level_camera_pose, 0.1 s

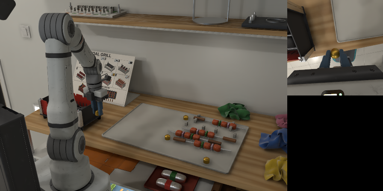R -236 645 1237, 1 100 0, 83 -1 -55, 25. Base. Camera 1638, -1 42 91, 100 3 0
R441661559501600500583499445025 B500500500

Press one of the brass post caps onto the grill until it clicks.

R428658565500600500584500446013
